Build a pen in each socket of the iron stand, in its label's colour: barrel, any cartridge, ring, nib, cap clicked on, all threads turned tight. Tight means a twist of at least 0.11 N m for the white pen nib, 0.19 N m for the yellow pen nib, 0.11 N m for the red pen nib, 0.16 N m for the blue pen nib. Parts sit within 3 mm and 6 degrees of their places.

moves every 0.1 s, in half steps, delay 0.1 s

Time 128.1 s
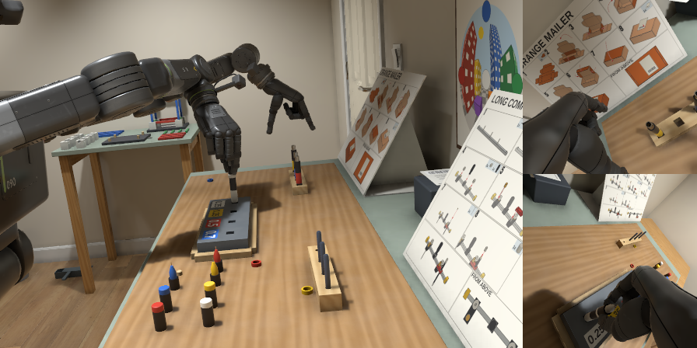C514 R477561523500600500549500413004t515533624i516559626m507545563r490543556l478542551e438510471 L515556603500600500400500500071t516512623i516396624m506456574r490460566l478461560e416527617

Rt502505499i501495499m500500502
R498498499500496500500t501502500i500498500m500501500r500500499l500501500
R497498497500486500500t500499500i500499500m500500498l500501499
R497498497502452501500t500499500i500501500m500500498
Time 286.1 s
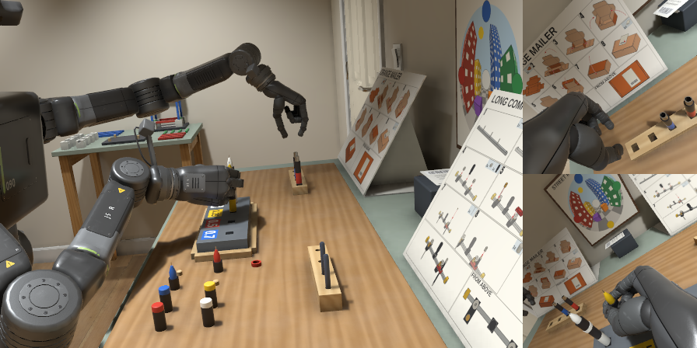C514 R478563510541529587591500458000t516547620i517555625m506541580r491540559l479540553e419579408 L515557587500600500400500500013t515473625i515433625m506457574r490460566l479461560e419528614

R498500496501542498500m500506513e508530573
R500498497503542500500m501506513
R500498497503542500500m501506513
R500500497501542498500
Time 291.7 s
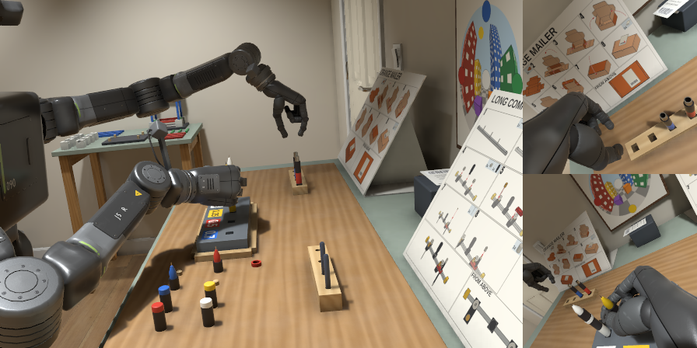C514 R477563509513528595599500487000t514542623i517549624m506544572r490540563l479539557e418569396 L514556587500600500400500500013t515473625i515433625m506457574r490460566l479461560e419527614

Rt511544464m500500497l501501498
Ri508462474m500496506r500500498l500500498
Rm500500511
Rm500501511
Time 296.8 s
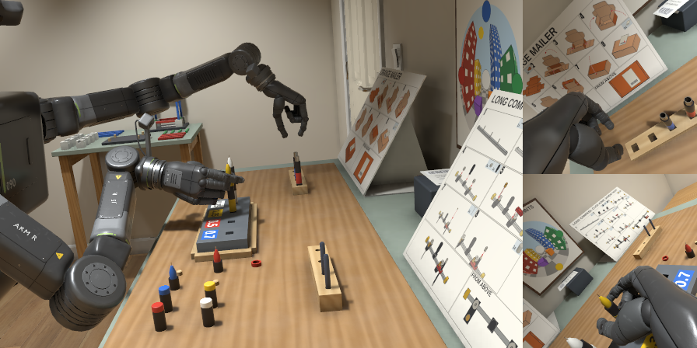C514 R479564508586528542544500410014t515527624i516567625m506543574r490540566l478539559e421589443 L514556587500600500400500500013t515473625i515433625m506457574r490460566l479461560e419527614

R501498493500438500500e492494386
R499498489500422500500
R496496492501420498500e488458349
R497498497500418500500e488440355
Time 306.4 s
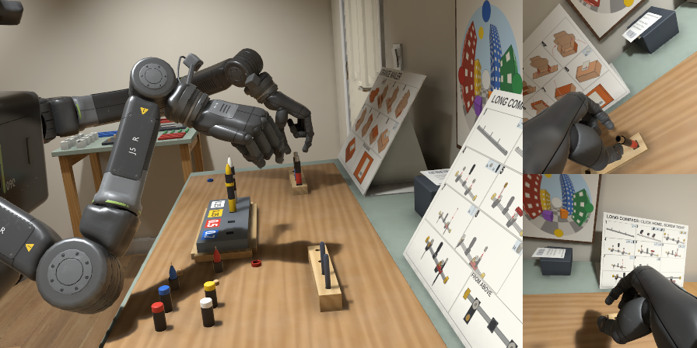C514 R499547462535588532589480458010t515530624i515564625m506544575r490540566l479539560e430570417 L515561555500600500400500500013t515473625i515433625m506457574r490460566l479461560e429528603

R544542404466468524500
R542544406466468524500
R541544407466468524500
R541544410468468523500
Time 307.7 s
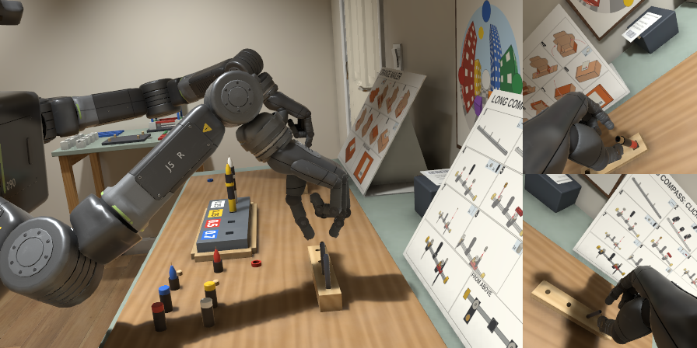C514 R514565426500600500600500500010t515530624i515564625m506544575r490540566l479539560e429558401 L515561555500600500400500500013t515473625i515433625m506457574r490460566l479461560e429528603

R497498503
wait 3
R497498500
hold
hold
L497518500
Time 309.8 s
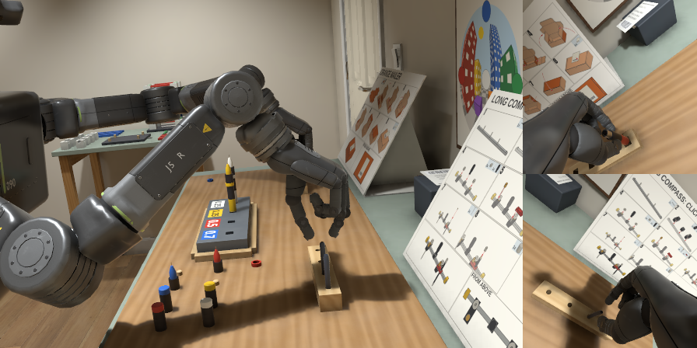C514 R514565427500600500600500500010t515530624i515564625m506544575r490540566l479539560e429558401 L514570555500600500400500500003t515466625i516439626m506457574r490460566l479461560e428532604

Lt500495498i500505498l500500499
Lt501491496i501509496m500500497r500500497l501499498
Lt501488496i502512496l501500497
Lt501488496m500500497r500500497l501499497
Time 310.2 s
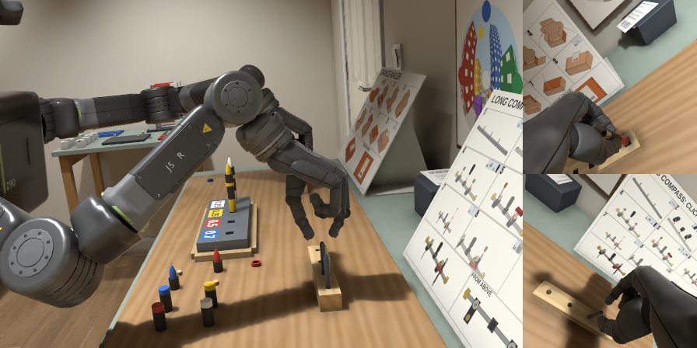C514 R514565427500600500600500500010t515530624i515564625m506544575r490540566l479539560e429558401 L514570555500600500400500500001t515465624i516441625m506456572r490460564l479461558e428532604

L497480500t500491497i501508498m500500497r500500497
L497450500t500494498i500505498m500500497r500500497l500500498
L496420492t500496499i500504499m500500497r500500497l500500498
L492404478m500500497r500499498
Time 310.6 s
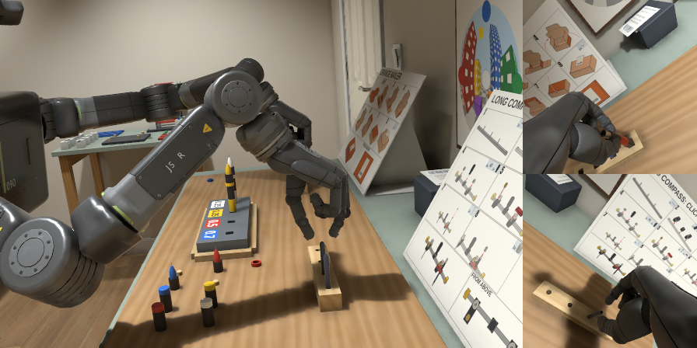C514 R514565427500600500600500500010t515530624i515564625m506544575r490540566l479539560e429558401 L514564555500600500400500500001t515465624i516441625m506456569r490460561l479461555e428531604

L485416452t501495499l500499499e517456473
L475446423
L468478405
L465498397
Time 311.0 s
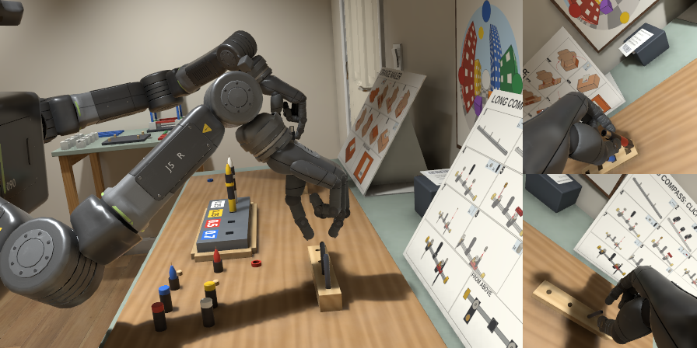C514 R514565427500600500600500500010t515530624i515564625m506544575r490540566l479539560e429558401 L511550544500600500400500500002t515465624i516440626m506456566r490459559l479460554e432523599

L460512399
L455516400e522500456
L450516406e521496455
L445516409
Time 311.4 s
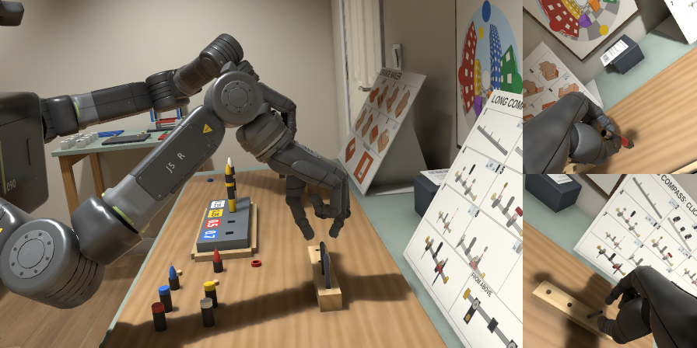C514 R514565427500600500600500500010t515530624i515564625m506544575r490540566l479539560e429558401 L503553523500600500400500500001t515465624i516440626m506456566r490459559l479460554e437523590

L436516413
L431518416
L429516420
L426516423
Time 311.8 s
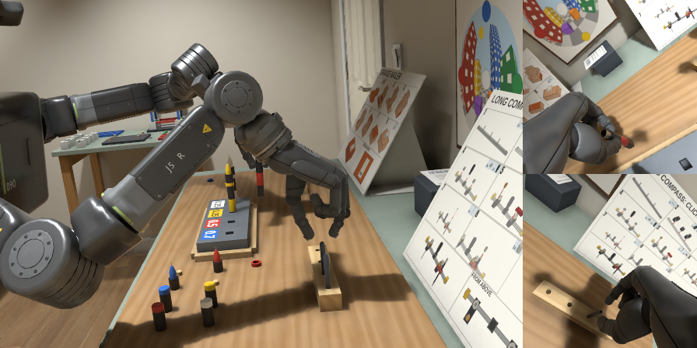C514 R514565427500600500600500500010t515530624i515564625m506544575r490540566l479539560e429558401 L491556505500600500400500500001t515465624i516440626m506456566r490459559l479460554e441523581

L433516433e512502453
L448518450e508500461
L467514471t501494498i501506498
L486508489t501495498i501505498
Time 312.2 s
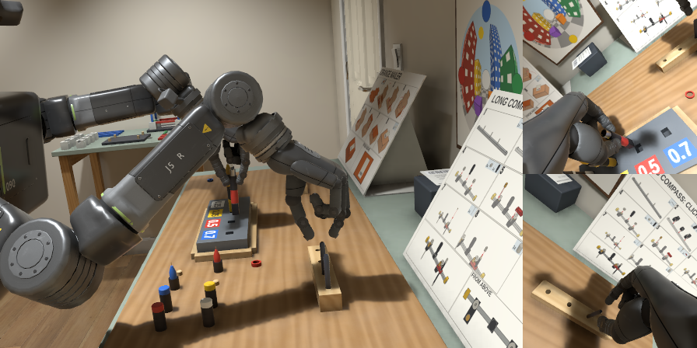C514 R514565426500600500600500500010t515530624i515564625m506544575r490540566l479539560e429558401 L479560492500600500400500500001t515465624i516440626m506456566r490459559l479460554e443523571

hold
hold
Lt500495499
hold
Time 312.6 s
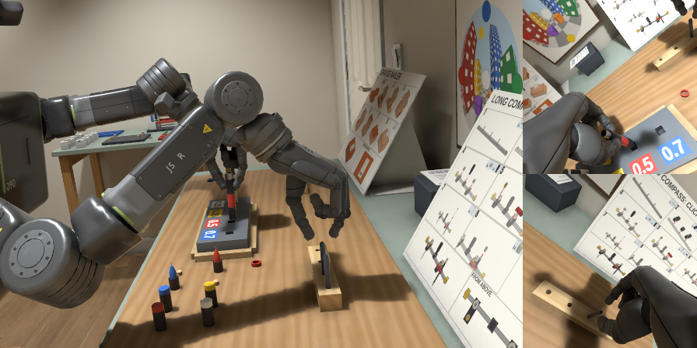C514 R514565427500600500600500500010t515530624i515564625m506544575r490540566l479539560e429558402 L478561491500600500400500500001t516465624i516440625m506456566r490459559l479460554e444524570

hold
L497498503
L498498506
hold
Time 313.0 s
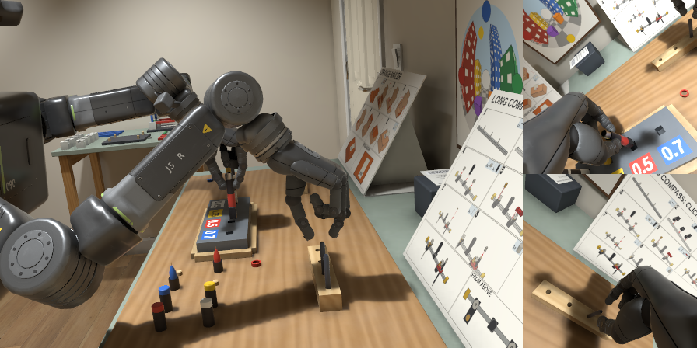C514 R514565427500600500600500500010t515530624i515564625m506544575r490540566l479539560e429558401 L478561491500600500400500500002t515465624i516441625m506456566r490459559l479460554e444524570

hold
hold
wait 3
L494498501500498500500
L491498498501494498500
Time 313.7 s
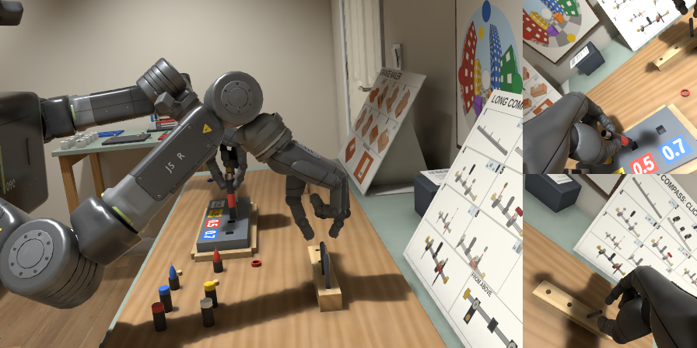C514 R514565427500600500600500500010t515530624i515564625m506544575r490540566l479539560e429558401 L478561492500600500400500500002t515465624i516441625m506456566r490459559l479460554e444524570

L490498497501492498500
L493502499501494498500
L496506502
L497508503
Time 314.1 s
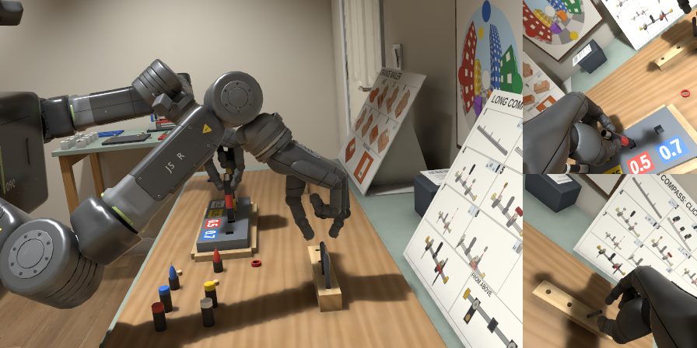C514 R514565426500600500600500500010t515530624i515564625m506544575r490540566l479539560e429558401 L477561491500600501400500496002t515465624i516441625m506456566r490459559l479460554e444524568

L497506503
L499506502
L499506502
L499508502
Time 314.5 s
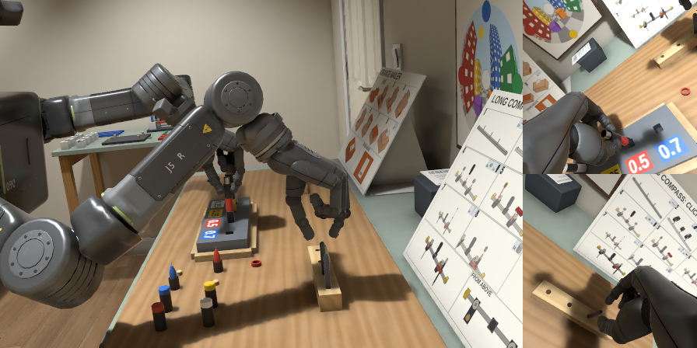C514 R514565427500600500600500500010t515530624i515564625m506544575r490540566l479539560e429558401 L477563491500600501400500496002t515465624i516441625m506456566r490459559l479460554e444525568

L497508503t501495498i500504499m500500501
L497510503
L497510503
L499510502
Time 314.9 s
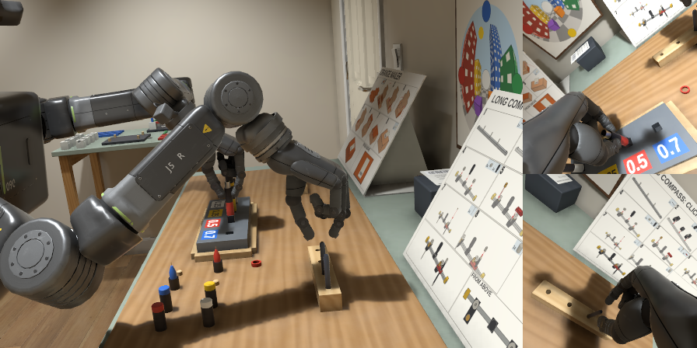C514 R514565427500600500600500500010t515530624i515564625m506544575r490540566l479539560e429558401 L477565491500600501400501496001t515465624i516440625m506456567r490459559l479460554e444526568

L499510502
L499510502
hold
L497500503
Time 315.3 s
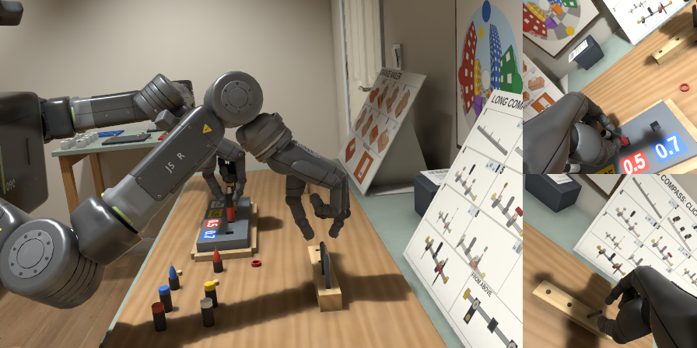C514 R514565427500600500600500500010t515530624i515564625m506544575r490540566l479539560e429558401 L477568491500600501400500496001t516465624i516440625m506456567r490459559l479460554e444528568

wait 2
Lt501497500i501504499
Lt500499500i500501500
Lt500501500i500499500
hold
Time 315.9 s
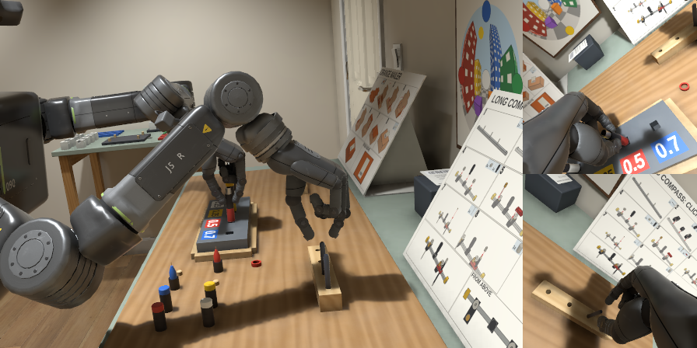C514 R514565427500600500600500500010t515530624i515564625m506544575r490540566l479539560e429558401 L477568491500600501400500496002t516465624i516440625m506456567r490459559l479460554e444528569

Lt500502500i500498500
Lt500502500i500497500
Lt500505500i499495500m500500501r500500501l500500501
Lt499505500m500500502r500500502l500500502
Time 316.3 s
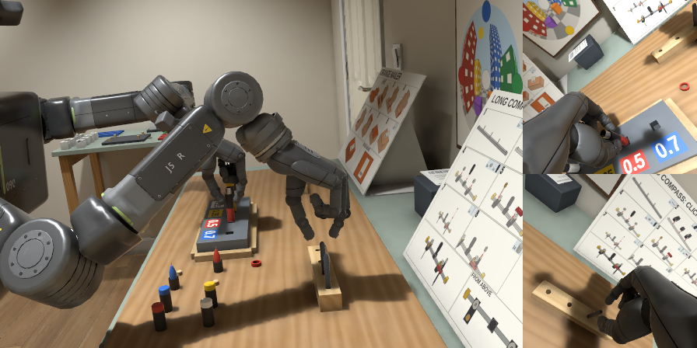C514 R514565427500600500600500500010t515530624i515564625m506544575r490540566l479539560e429558401 L477568491500600501400500496005t516467624i516438625m506456567r490459559l479460554e444528569

Lm500500502r500501504l500500503
Lt500503500m500500502r500501505
L499494502i500499500m500500502
L497468503m500500502l500500502
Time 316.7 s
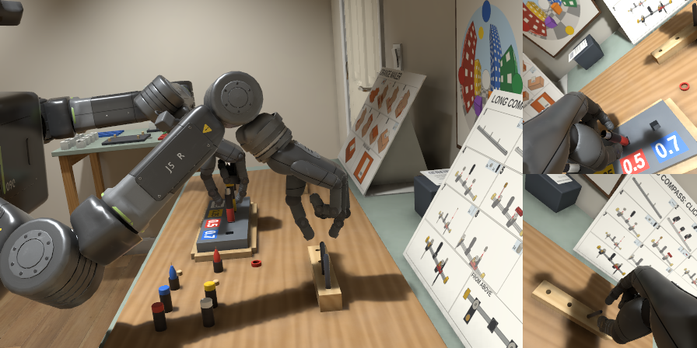C514 R514565427500600500600500500010t515530624i515564625m506544575r490540566l479539560e429558401 L477568491500600501400500496012t515472624i515434625m507456570r490460563l478460557e444528569

L499436507m500500502
L502412520m500500502r500500501e494450511
L507402536m500500502l501501501
L513418564500502500500m500500502
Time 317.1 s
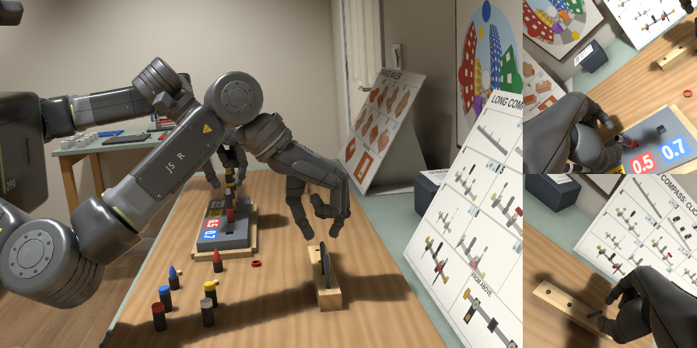C514 R514565427500600500600500500010t515530624i515564625m506544575r490540566l479539560e429558401 L478558492500600501400501496013t515473624i515433625m507457572r490460565l478460559e444522569

L520446587
L527478604
L529500608e469514590
L530512606500502500500e465518585
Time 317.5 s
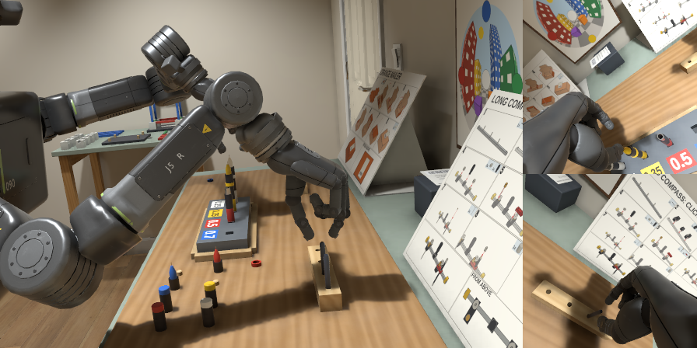C514 R514565427500600500600500500010t515530624i515564625m506544575r490540566l479539560e429558402 L482546508500600501400501497013t515473624i515433625m507457574r490460566l479461559e439518582

L534514604e463520578
L540514604500502500500e462522570
L544516602e461522564
L548514600e465520554
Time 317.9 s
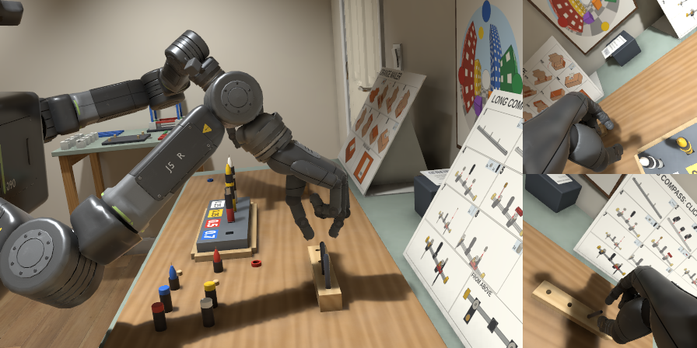C514 R514565427500600500600500500010t515530624i515564625m506544575r490540566l479539560e429558401 L489549530500600501400500498013t515473624i515433625m507457574r490460566l479461559e432522599

L552514598500502500500e469518542
L556512596e472512534
L557514592
L560516589
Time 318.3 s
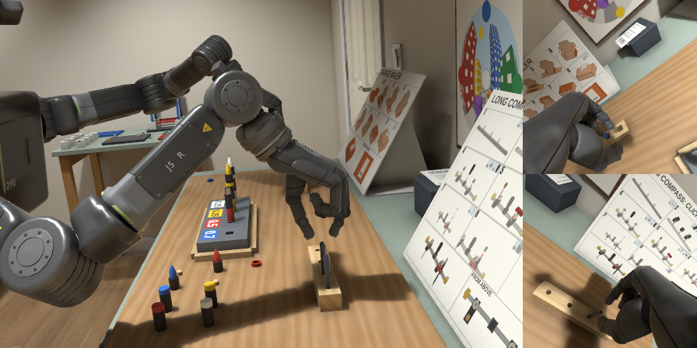C514 R514564427500600500600500500010t515530624i515564625m506544575r490540566l479539560e429558401 L499552550500600501400500499013t515473624i515433625m507457574r490460566l479461559e425525608

L560512584498500499500
L554512577
L542508559
L522504533501502498500
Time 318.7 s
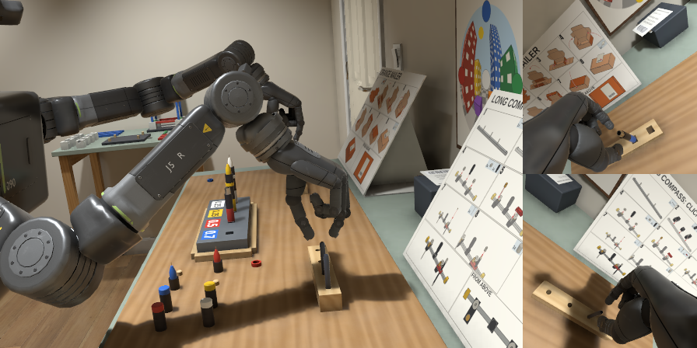C514 R514565427500600500600500500010t515530624i515564625m506544575r490540566l479539560e429558401 L511556568500600500400500499013t515473624i515433625m507457574r490460566l479461559e423528610

L507500511
hold
L497496500
hold
hold
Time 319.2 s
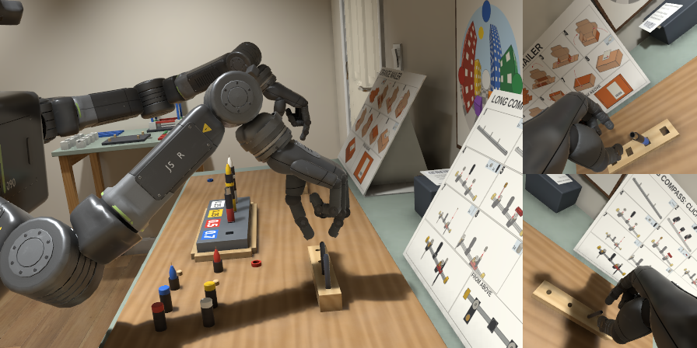C514 R514565427500600500600500500010t515530624i515564625m506544575r490540566l479539560e429558401 L515556572500600500400500500013t515473624i515433625m507457574r490460566l479461559e423528610

hold
L498498496
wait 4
L497496500
hold
hold
R498512499
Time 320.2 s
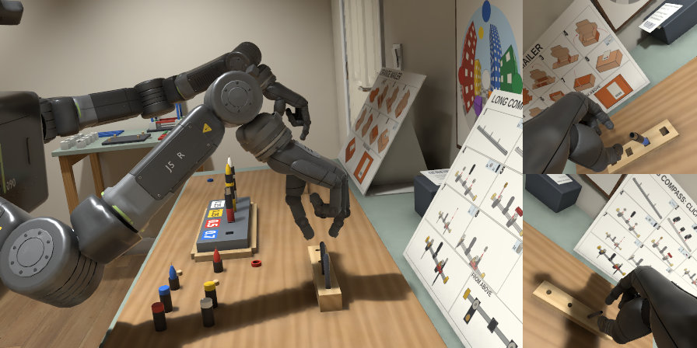C514 R514565427500600500600500500010t515530624i515564625m506544575r490540566l479539560e429558401 L515556572500600500400500500013t515473624i515433625m507457574r490460566l479461559e423528610

R498528499
R498532499
R499524502
R499512502
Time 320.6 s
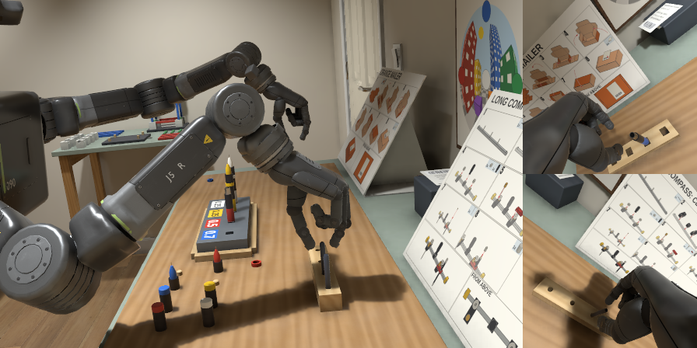C514 R514569427500600500600500500010t515530624i515564625m506544575r490540566l479539560e427560401 L515556572500600500400500500013t515473624i515433625m507457574r490460566l479461559e423528610

hold
hold
Rt500503500i500498500
Rt500505500i500496500
Rt500505500
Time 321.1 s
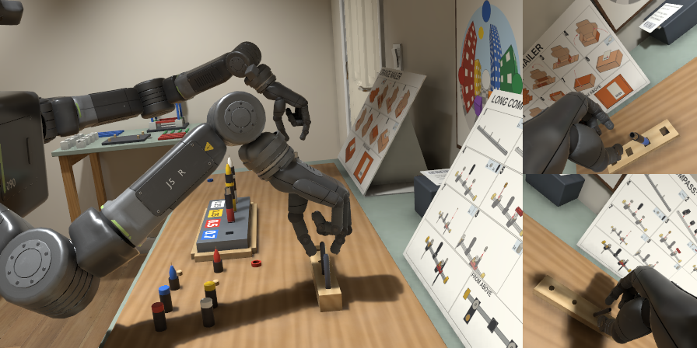C514 R515571427500600500600500500008t515531624i516563626m506544575r490540566l479539560e427561401 L515556572500600500400500500013t515473624i515433625m507457574r490460566l479461559e423528610

Rt500504500i501496500
Rt500504500i501496500
Rt499504500i500496500
Rt500504500i500496500
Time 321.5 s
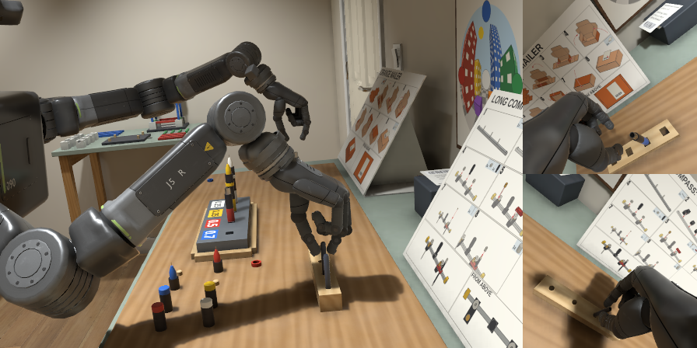C514 R515571427500600500600500500000t515536624i516558626m506544575r490540566l479539560e427561401 L515556572500600500400500500013t515473624i515433625m507457574r490460566l479461559e423528610

Rt500504500i500495500
Rt501503499i501496499m500500499r500500499l500500499
Rt501505498i501494497m500500497r500500497l500500497
R498494499
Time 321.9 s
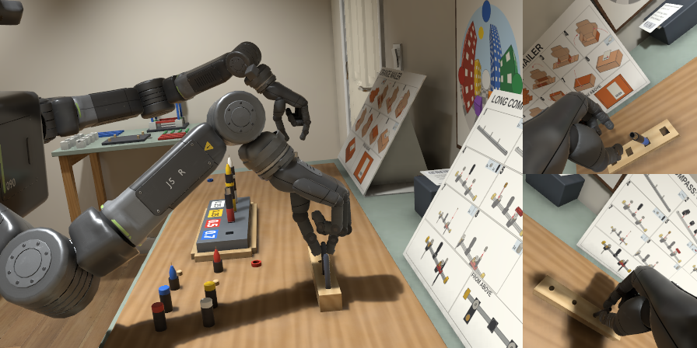C514 R515571427500600500600500500000t515538625i516556626m506544574r490540566l479539559e427561401 L515556572500600500400500500013t515473624i515433625m507457574r490460566l479461559e423528610

R498464499t500509498i501492498m500500497r500500497l501500497
R497428500m500500497r500500497l501501498
R492402507
R487392516t501507498m500500497r500501498l500501498
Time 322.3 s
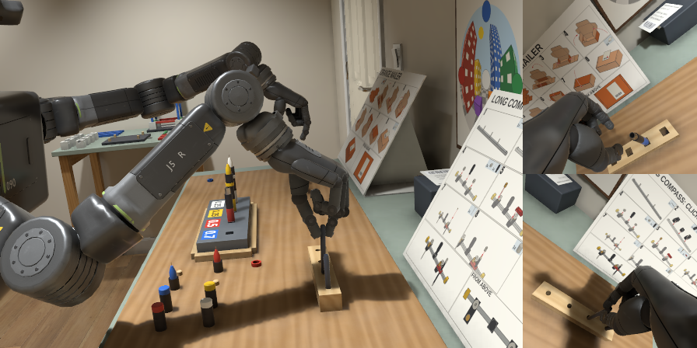C514 R514562427500600500600500500000t514539625i516556626m506544570r490540562l479540555e429558402 L515556572500600500400500500013t515473624i515433625m507457574r490460566l479461559e423528610

R478398537
R466414558
R453444581m500500498r499501498
R448472594e516494525
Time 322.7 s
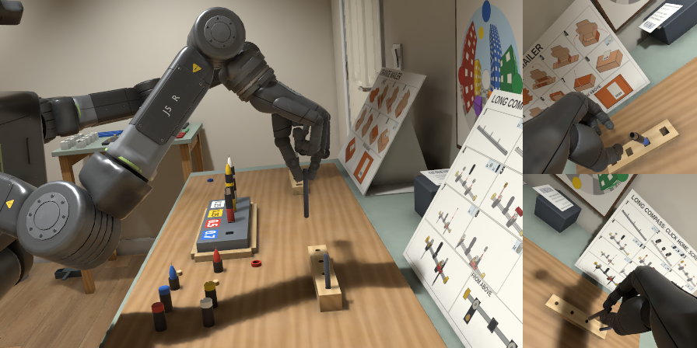C514 R509543436500600500600500500000t514538625i516556626m506544568r490541560l479541554e434548406 L515556572500600500400500500013t515473624i515433625m507457574r490460566l479461559e423528610

R444494599e510492513
R443500600e507478503
R443502600e507468503
R443502600e509458508
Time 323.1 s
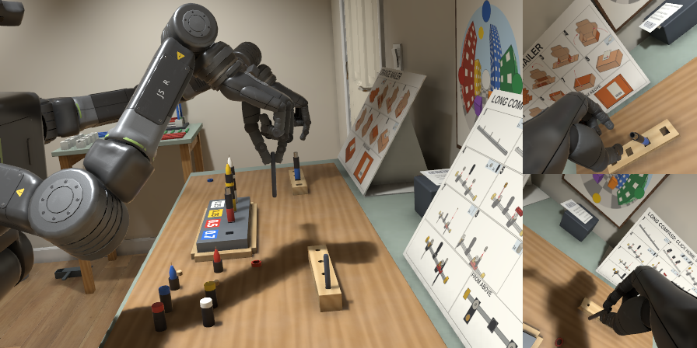C514 R498542456500600500600500500000t514538625i516556626m506544566r490541559l479541554e437546409 L515556572500600500400500500013t515473624i515433625m507457574r490460566l479461559e424528610

R443502600e513452513
R443504600e515446520
R443504600e517442529
R445502594e515438535
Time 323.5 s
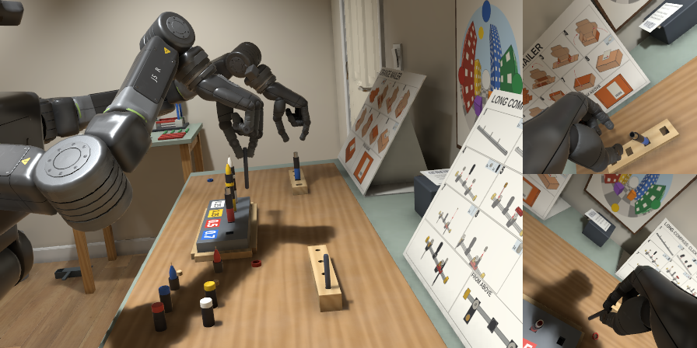C514 R487543477500600500600500500000t514538625i516556626m506544566r490542559l479541554e439536411 L515556572500600500400500500013t515473624i515433625m507457574r490460566l479461559e424528610

R454506576e512450533
R466510555e507466526
R482510529e505484517
hold
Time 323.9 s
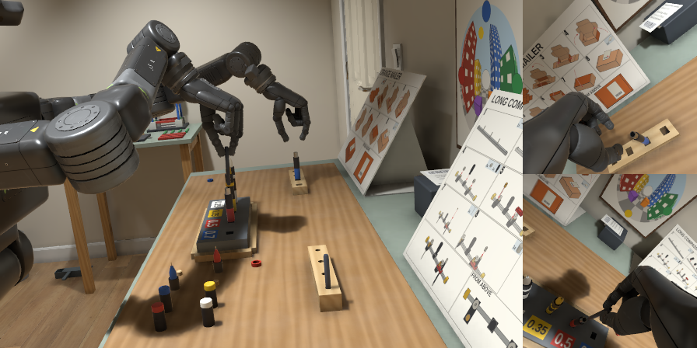C514 R478545491500600500600500500000t514538625i516556626m506544566r490542559l479541554e442526418 L515556572500600500400500500013t515473624i515433625m507457574r490460566l479461559e424528610

R497500497
hold
hold
hold
hold
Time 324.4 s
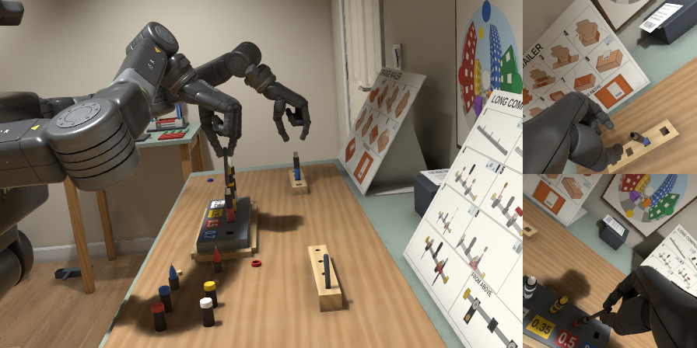C514 R478545492500600500600500500000t514538625i516556626m506544566r490542559l479541554e442525418 L515556572500600500400500500013t515473624i515433625m507457574r490460566l479461559e424528610

R498498496t502508498
hold
hold
hold
hold
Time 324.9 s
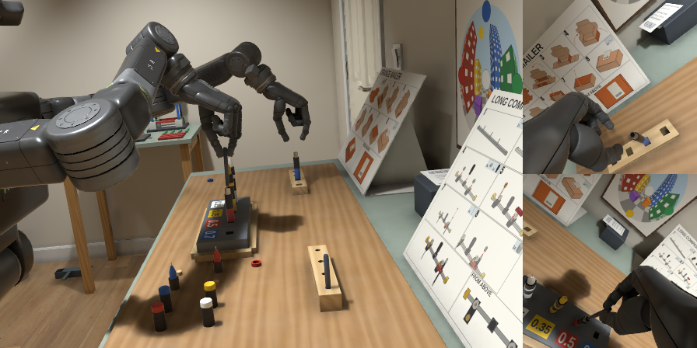C514 R478545492500600500600500500000t515538625i516556626m506544566r490542559l479541554e442525418 L515556572500600500400500500013t515473624i515433625m507457574r490460566l479461559e424528610

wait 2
R497498497500500497500
R493498497502500494500e496492489
R490502497502500494500e494490485
R493506497501500496500e496494489
R496508499e498498496
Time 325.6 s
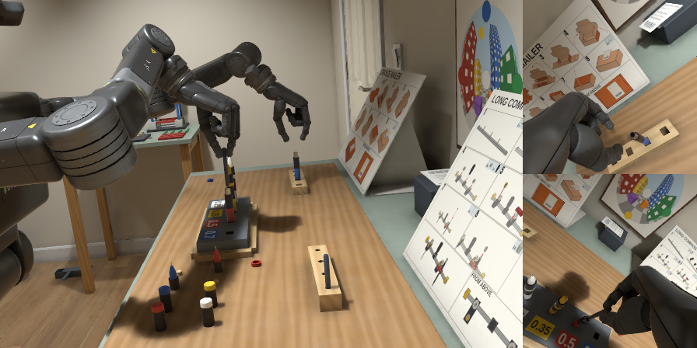C514 R477546491503600501600497500000t515538625i516556626m506544566r490542559l479541554e441524416 L515556572500600500400500500013t515473624i515433625m507457574r490460566l479461559e424528610

R498510499e498498496
R498508499
R497506497
R497498497
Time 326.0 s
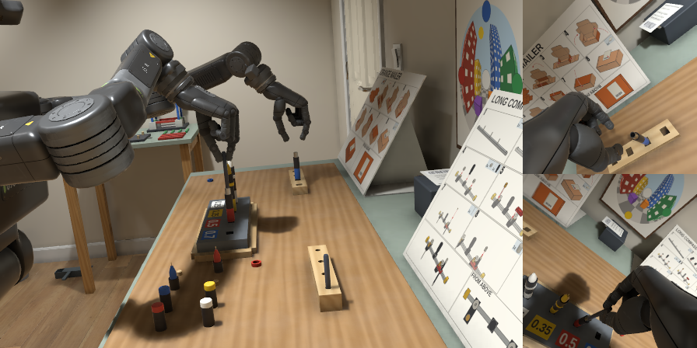C514 R477547492504600501600496500000t515539625i516556626m506544566r490542559l479541554e441523416 L515556572500600500400500500013t515473624i515433625m507457574r490460566l479461559e423528610

hold
hold
hold
hold
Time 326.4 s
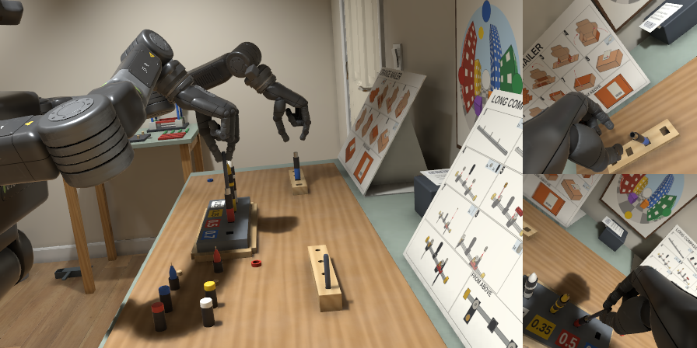C514 R477547492503600501600497500000t515538625i516556626m506544566r490542559l479541554e441523416 L515556572500600500400500500013t515473624i515433625m507457574r490460566l479461559e424528610

hold
hold
L498496499
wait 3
Rt501504499i501496499
Rt500501500i500499500
Rt500499500i500501500
Rt500498500i500501500
Rt500498500i500502500
Rt500497500i499503500
Rt500493499i499507499m500500502r500500502l500500502
Rm500498504r500500503l500499504
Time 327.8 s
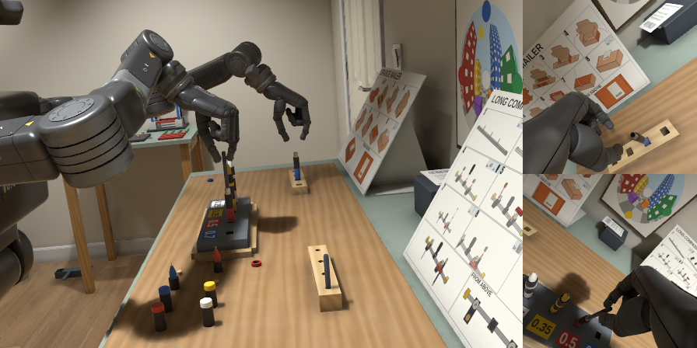C514 R477548492503600501600497500002t515535625i516559626m506544566r490542559l479541554e441523416 L515556572500600500400500500013t515473624i515433625m507457574r490460566l479461559e424528610

Rm500499504r500500504
Ri500501500m500499504l501499503
R500482497r500500502l501499502
R498454499m500500502r500500502e496460502
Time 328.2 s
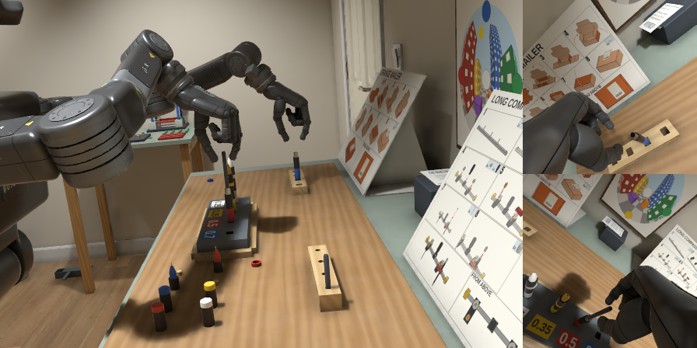C514 R477547492503600501600497500009t515529624i515564626m506543571r490541563l479539558e441523416 L515556572500600500400500500013t515473624i515433625m507457574r490460566l479461559e424528610

R498446499m500501502l500500501e493446499
R497464497r500499501
R497490497r500499501
Rm500500501
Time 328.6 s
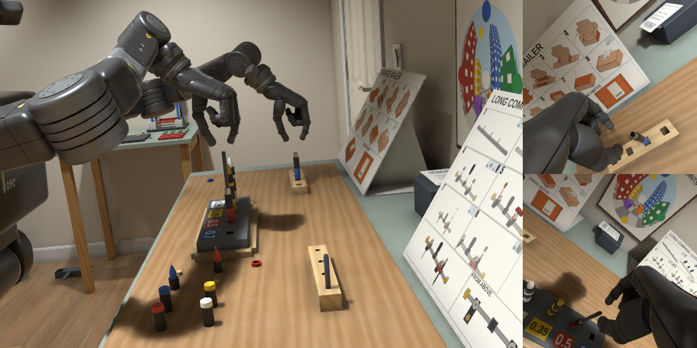C514 R477540492503600501600497500009t515529624i516564626m507543573r490541565l479539559e440516416 L514556572500600500400500500013t515473624i515433625m507457574r490460566l479461559e424528610

Rr500500501
Rt500501500i500501500
Rt515505500i499511501m499500505r500500502
Rt538522492i500539497m498511532r500500517l500499506
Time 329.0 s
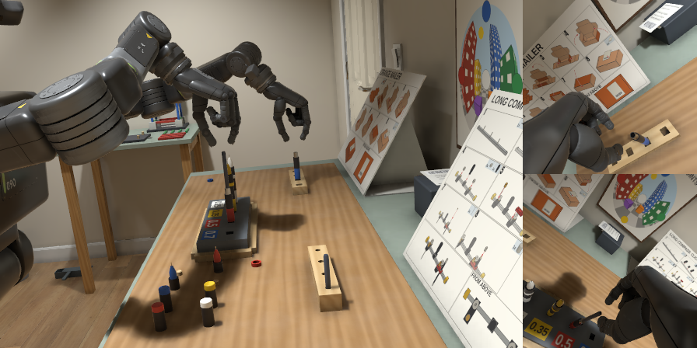C514 R477540492503600501600497500009t515530624i516565626m507543574r490540566l479539559e440516416 L515556572500600500400500500013t515473624i515433625m507457574r490460566l479461559e424528610

Rt548540477i503561485m496554551r497526548l497508530
Rt535553462i509558477m497598528r493578545l487542544
Rt503555456i509535480m500596493r493597514l480575523
Rt491536470i508516488r496575483l482570497
